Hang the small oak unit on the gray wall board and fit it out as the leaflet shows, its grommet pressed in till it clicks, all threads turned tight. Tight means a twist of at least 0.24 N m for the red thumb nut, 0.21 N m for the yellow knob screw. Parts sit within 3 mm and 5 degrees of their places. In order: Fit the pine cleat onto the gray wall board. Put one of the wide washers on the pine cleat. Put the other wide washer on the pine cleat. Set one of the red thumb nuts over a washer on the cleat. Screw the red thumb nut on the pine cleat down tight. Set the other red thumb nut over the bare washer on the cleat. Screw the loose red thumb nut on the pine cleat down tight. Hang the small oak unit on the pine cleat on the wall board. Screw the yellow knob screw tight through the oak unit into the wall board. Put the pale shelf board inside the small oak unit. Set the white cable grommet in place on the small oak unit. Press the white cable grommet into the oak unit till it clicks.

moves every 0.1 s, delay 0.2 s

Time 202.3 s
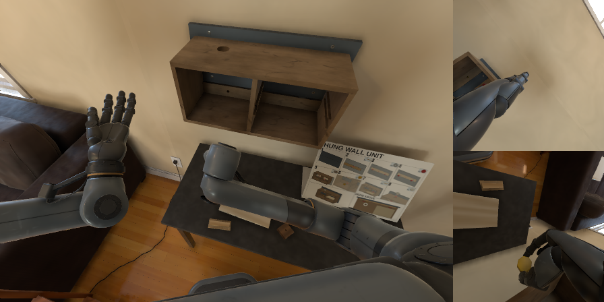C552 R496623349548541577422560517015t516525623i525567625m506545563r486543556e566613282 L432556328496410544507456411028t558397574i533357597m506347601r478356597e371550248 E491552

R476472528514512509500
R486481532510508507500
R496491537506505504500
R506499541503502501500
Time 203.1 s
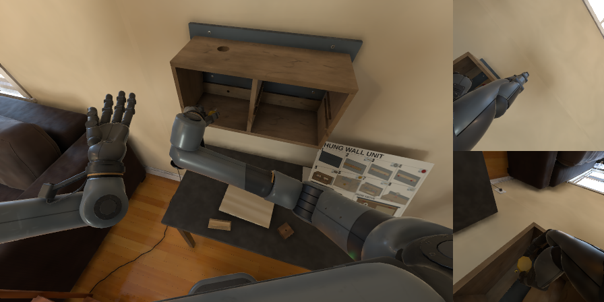C552 R486607378560530574421536550015t516525623i525567625m506545563r486543556e551605295 L432556328496410544507456411028t558397574i533357597m506347601r478356597e371550248 E491552

R514506544
R514506545
R512505535
R507503517
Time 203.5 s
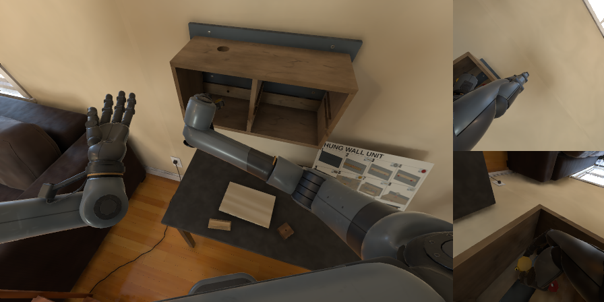C552 R491609397560530574421536550015t516525623i525567625m506545563r486543556e550599301 L432556328496410544507456411028t558397574i533357597m506347601r478356597e371550248 E491552

hold
hold
hold
hold
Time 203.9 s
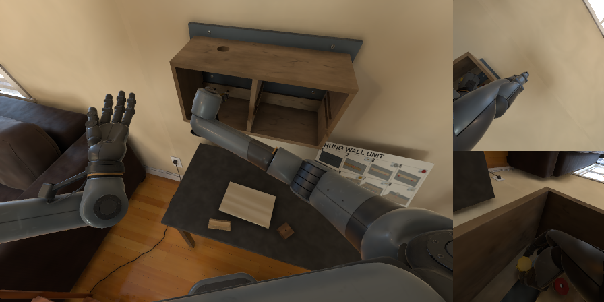C552 R493610404560530574421536549015t516525623i525567625m506545563r486543556e550598302 L432556328496410544507456411028t558397574i533357597m506347601r478356597e371550248 E491552

hold
R501501501
hold
hold
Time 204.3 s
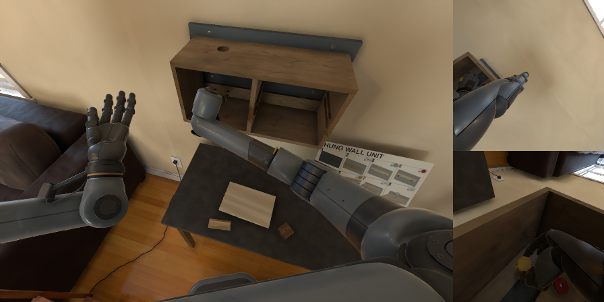C552 R493610404560530574421536549015t516525623i525567625m506545563r486543556e550598302 L432556328496410544507456411028t558397574i533357597m506347601r478356597e371550248 E491552

hold
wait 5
R501505505500501500500
R502511511
R503512514500501500500
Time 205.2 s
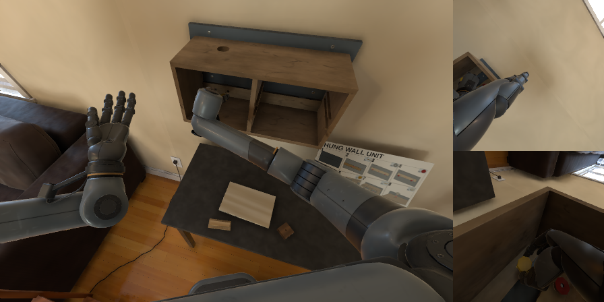C552 R494611405560530574421536549015t516525623i525567625m506545563r486543556e550598302 L432556328496410544507456411028t558397574i533357597m506347601r478356597e371550248 E491552

R503509514
R503505511
R503503509500500500500
R503500510
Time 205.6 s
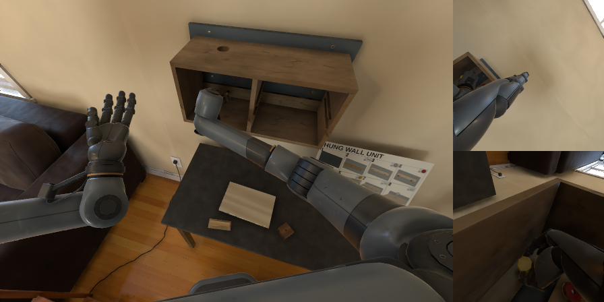C552 R495615411561530573422536551015t516525623i525567625m506545563r486543556e547596303 L432556328496410544507456411028t558397574i533357597m506347601r478356597e371550248 E491552

R502499509
R501500505
R501500502
hold
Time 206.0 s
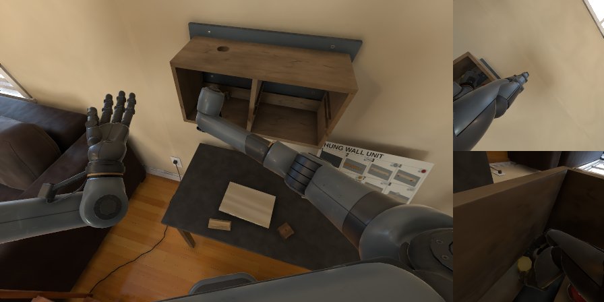C552 R496616415561530573422536551015t516525623i525567625m506545563r486543556e546594305 L432556328496410544507456411028t558397574i533357597m506347601r478356597e371550248 E491552

hold
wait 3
R499499499
hold
hold
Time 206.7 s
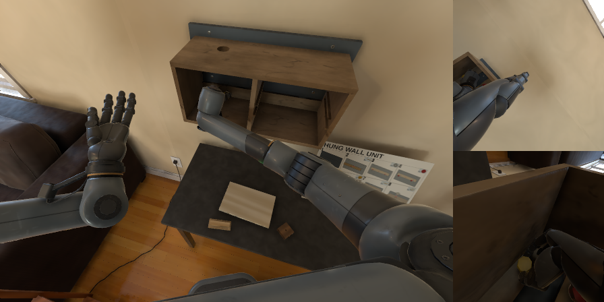C552 R496616415561530573422536551015t516525623i525567625m506545563r486543556e546594305 L432556328496410544507456411028t558397574i533357597m506347601r478356597e371550248 E491552

hold
R501500501
R501500503
R502500505
R502500505
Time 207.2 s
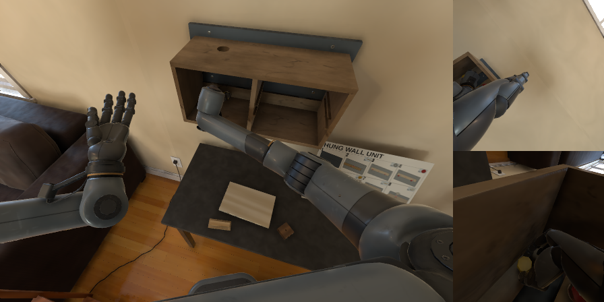C552 R496615415561530573422536551015t516525623i525567625m506545563r486543556e546594305 L432556328496410544507456411028t558397574i533357597m506347601r478356597e371550248 E491552

R502500505
R501500505
R501500503
R500500500
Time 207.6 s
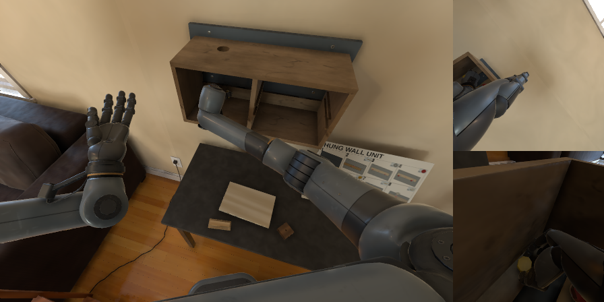C552 R497615417561530573422536551015t516525623i525567625m506545563r486543556e545593306 L432556328496410544507456411028t558397574i533357597m506347601r478356597e371550248 E491552

hold
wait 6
R501499500
R501499501501500503500
R501499501502501506500
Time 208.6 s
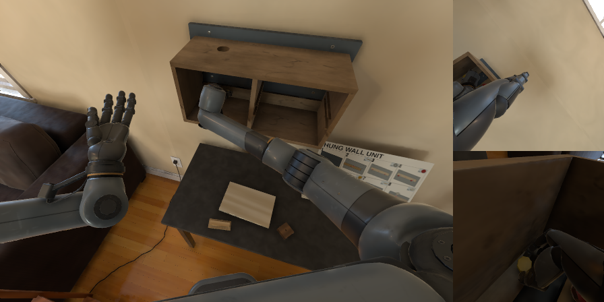C552 R497615418561530573422536551015t517525623i525567625m506545563r486543556e545593306 L432556328496410544507456411028t558397574i533357597m506347601r478356597e371550248 E491552

R502499500503500509500
R502499500504500512500
R502498500504500514500
R502498500504500515500
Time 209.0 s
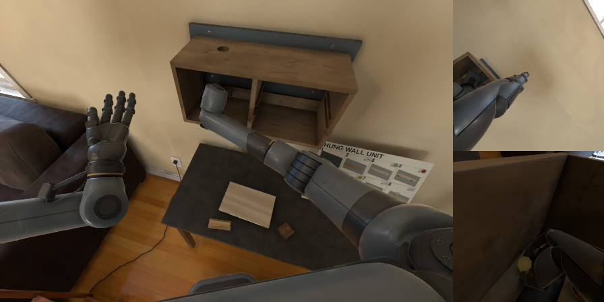C552 R497615418558534574419526552014t516525623i525567625m506545563r486543556e548595304 L432556328496410544507456411028t558397574i533357597m506347601r478356597e372550248 E491552

R502499501505500515500
R502499500505500515500
R502499500504500511500
hold
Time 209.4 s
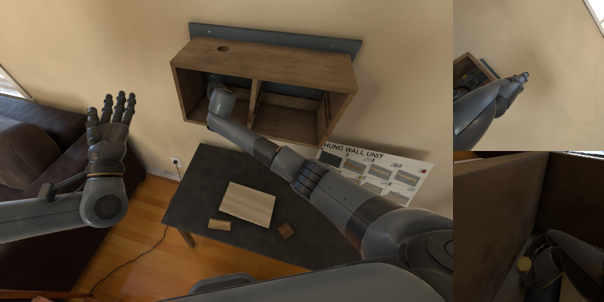C552 R497615418549541576415503553015t517525623i525567625m506545563r486543556e552599301 L432556328497410544507456411028t558397574i533357597m506347601r478356597e371550248 E491552

hold
R500500500500500500500
R500500498
R499500496
R499500496
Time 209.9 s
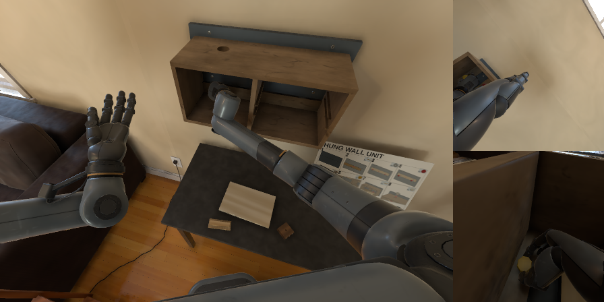C552 R498615417546543577415496553015t516525623i525567625m506545563r486543556e553600300 L432556328496410544507456411028t558397574i533357597m506347601r478356597e371550248 E491552

hold
hold
R500499499
hold
R500499498
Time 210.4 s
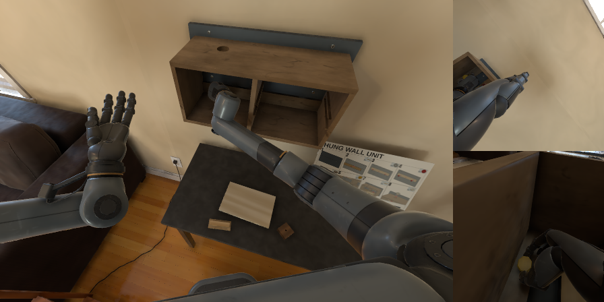C552 R498615417546543577415496553014t516525623i525567625m506545563r486543556e553600299 L432556328496410544507456411028t558397574i533357597m506347601r478356597e371550248 E491552

hold
R500499499
hold
hold
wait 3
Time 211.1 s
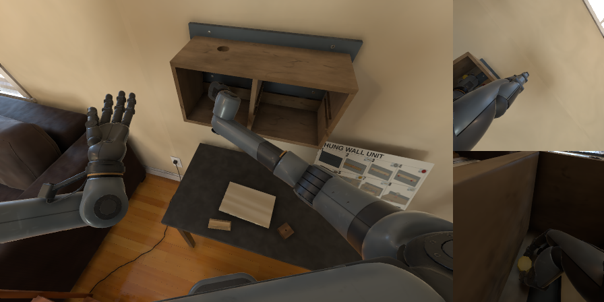C552 R498615417546543577415496553015t516525624i525568625m506545563r486543556e553600300 L432556328496410544507456411028t558397574i533357597m506347601r478356597e371550248 E491552

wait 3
Rt502508499i499491498
Rt500501500i500499500
Rt500499500i500501500
R501500500t500499500i500501500
Rt500499500i500501500
hold
R497500500500498496500
R489501499499495488500
R486503499498494486500
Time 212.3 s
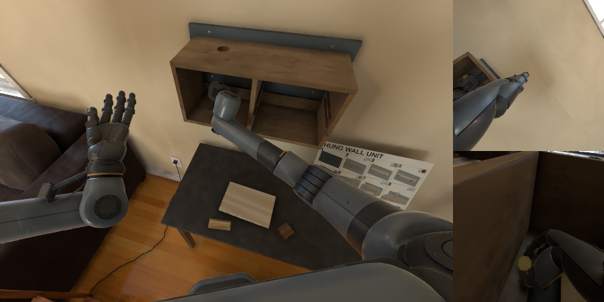C552 R497615417547542578415498552018t516523624i526570625m506545563r486543556e553600300 L432556328496410544507456411028t558397574i533357597m506347601r478356597e371550248 E491552

R491505499499497492500t501503499
R501505497t502507499
R514504493t502509499
R519502493t503509499 L499500500
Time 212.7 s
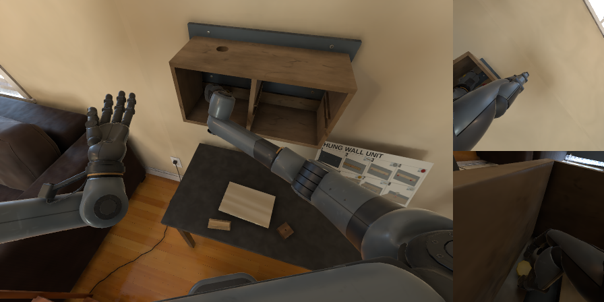C552 R495616417548537580413510548023t514518624i526570625m506545563r486543556e552598302 L432556328496410544507456411028t558397574i533357597m506347601r478356597e371550248 E491552

R514499497t501503499m500499502r500499502
R507494500500500500500t500499500i500497499m500499503
R504488501r500499502
R503483501i499492499 L501500500
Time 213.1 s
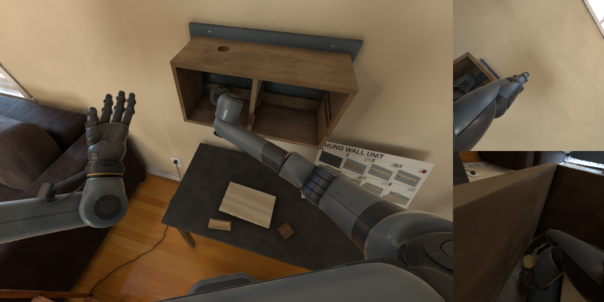C552 R500616415547537580412510547018t517525623i526575626m506544565r487542557e557600300 L432556328496410544507456411028t558397574i533357597m506347601r478356597e371550248 E491552

R505480501i499490498 L502499499
R500486502t500499500i499488498 L503499499
R484498506i499487498 L503499499
R476506508i499490498
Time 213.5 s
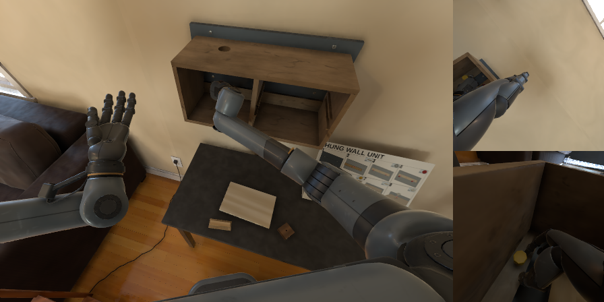C552 R500610415547537580412510547018t516523623i526572625m506544566r487542558e558598301 L432556328496410544507456411028t558397574i533357597m506347601r478356597e372550248 E491552

R482506504i500498500m500500501r500500502 L498501500
R493506501i500504501m500500505r500499505
R501509498i500506501m500500506 L500499499
R504512498t502502500r500499504
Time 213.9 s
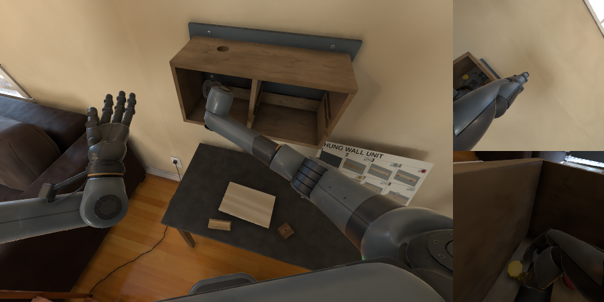C552 R493612417548537580413510548017t515521623i525565624m506544567r487542560e551597303 L432556327496410544507456411028t558397574i533357597m506347601r478356597e372550248 E491552

R503514499t504503500m500500502
R507513498t506503501 L499501501
R519510496t508506500
R522505495t508508500
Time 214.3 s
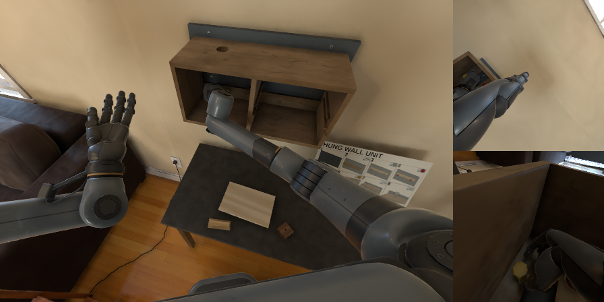C552 R494616417548536580413510548022t512518624i526569624m506544572r487541564e551598302 L432556328497410544507456411028t558397574i533357597m506347601r478356597e371550248 E491552

R514499497t503504500
R507493499t499500500i500498500m500500501 L502499500
R504487500t497498500
R502482501i499493500
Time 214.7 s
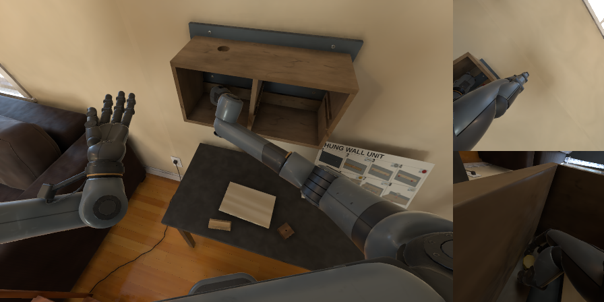C552 R500617415547537580412510547018t519525624i526575625m506544572r487541564e557600299 L432556328496410544507456411028t558397574i533357597m506347601r478356597e371550248 E491552

R505480501i499490499 L502499499
R500486502i499488499
R484498506i499487498
R476506508i499490498
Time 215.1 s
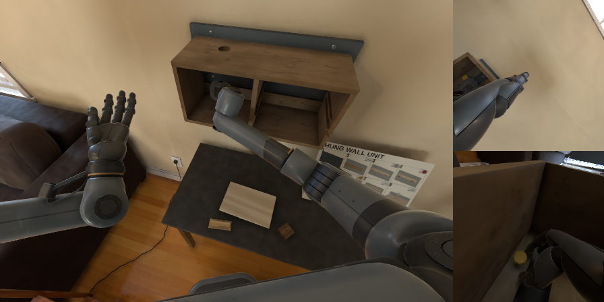C552 R500610415547537580412510547018t517523624i526573626m506544573r487541564e557599301 L432556328496410544507456411028t558397574i533357597m506347601r478356597e372550248 E491552

R482506504i500498499r500500501 L498501501
R494506501i500504501m500500501r500500502
R502509499i501506501
R503512498 L501499498
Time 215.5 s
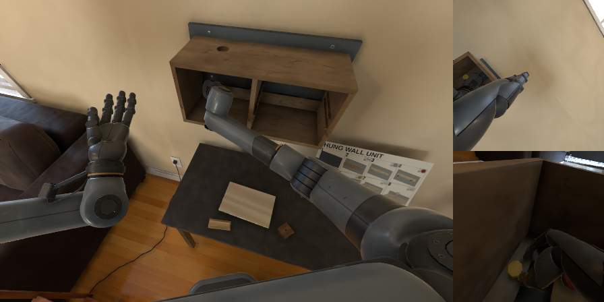C552 R493612417548537580413510548017t515521624i525565624m506544573r487541565e551597303 L432556328496410544507456411028t558397574i533357597m506347601r478356597e372550248 E491552

R503514499t504502500
R507513498t506503500
R519510496t508506500
R522504495t508508499
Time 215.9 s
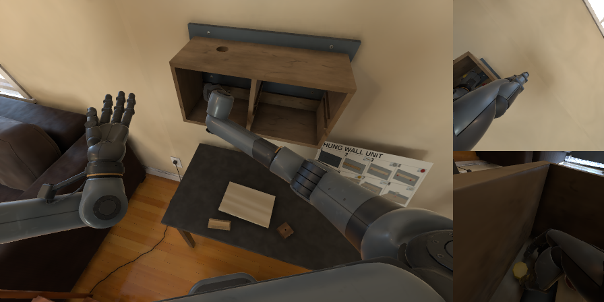C552 R495616417548536580413510548022t512518624i526570625m506544574r487541566e551599302 L432556327497410544507456411028t558397574i533357597m506347601r478356597e371550248 E491552

R515498497t503504500
R507493499t499500500m500500501 L502499499
R503488500i500495499
R501485501t498498500i500492499
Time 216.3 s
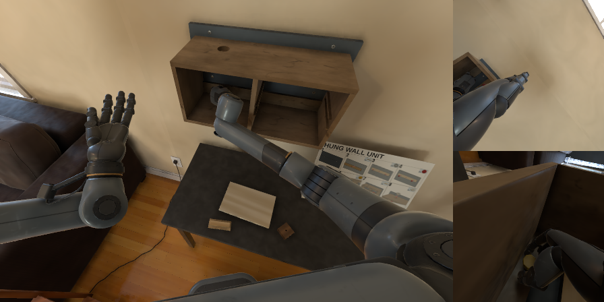C552 R500617415547537580412510547018t519525623i526575626m506544574r487541566e557600299 L432556327496410544507456411028t558397574i533357597m506347601r478356597e371550248 E491552

R503489501i499490499 L502499500
R506496500t499499500i499488499
Ri499487498
Ri499485498
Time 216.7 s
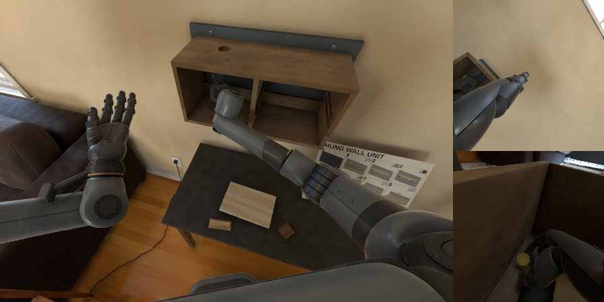C552 R500613415547537580412510547021t517523623i526577626m506544575r487541566e558600300 L432556328496410544507456411028t558397574i533357597m506347601r478356597e372550248 E491552

R506496501i499483497
R507490500i498482497
R501489502i498482496
R485499506i499483496
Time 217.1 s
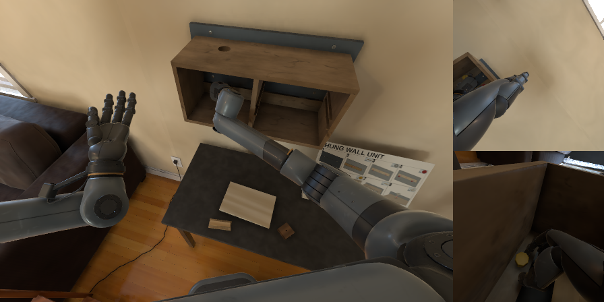C552 R500611415547537580412509547019t517523623i526574626m506544575r487541566e558599300 L432556328496410544507456411028t558397574i533357597m506347601r478356597e372550248 E491552

R476507507 L501500499
R483507504i500497499
R494506501i501508502
R500509499i501511503 L499499499
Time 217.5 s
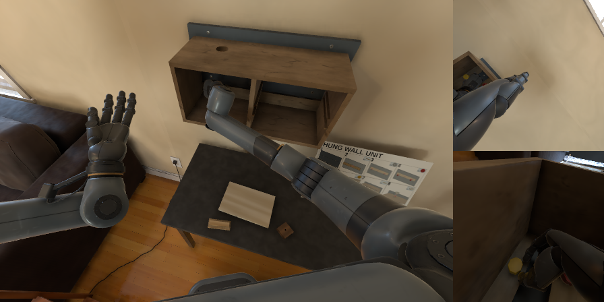C552 R493612417548537580413510548012t516523624i525558622m506544575r487541566e550597303 L432556328496410544507456411028t558397574i533357597m506347601r478356597e371550248 E491552

R503513498e504502499
R503514499t504503500i501505501e504502499
R508513499e507504496
R519510496t508506500
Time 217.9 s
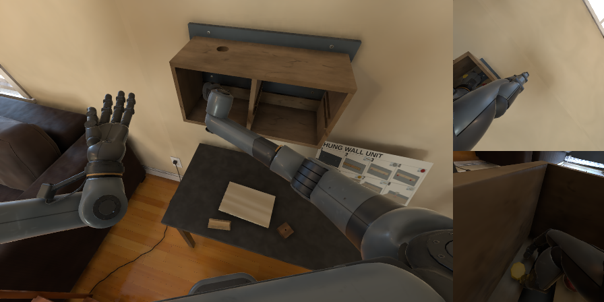C552 R493614417548536580413510548021t511519623i525568625m506544575r487541566e550597303 L432555328497410544507456411028t558397574i533357597m506347601r478356597e371550248 E491552

R523505495t509508500
R515499497t503504500
R507493499t499500500 L502499499
R503488500
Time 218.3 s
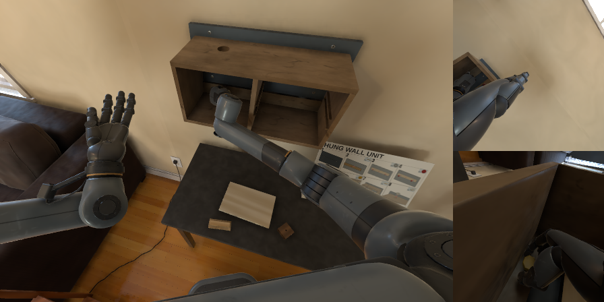C552 R500617415547537580412510547017t520525624i526574625m506544575r487541566e557600300 L432556327496410544507456411028t558397574i533357597m506347601r478356597e371550247 E491552

R502482501t498498500i500493499
R505480501i499490499 L502500500
R500486502i499488499
R484498506i499487498
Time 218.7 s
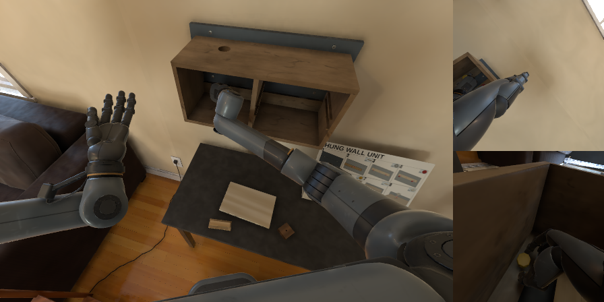C552 R500611415547537580412510547020t517523624i526577626m506544575r487541566e559599301 L432556328496410544507456411028t558397574i533357597m506347601r478356597e372550248 E491552

R476505508i499490498
R483505504i500498499
R493506500i500504501r500500501 L498500500
R501510499i501505501
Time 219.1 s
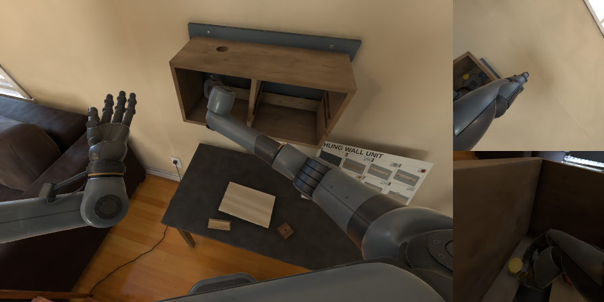C552 R493612417548537580413510548015t517522624i525564624m506544575r487541566e551596303 L432556328496410544507456411028t558397574i533357597m506347601r478356597e372550248 E491552

R503513498i500504501 L501499499
R503514499t503503500 L500500500
R507513499t506504500i500501500
R518510496t508506500
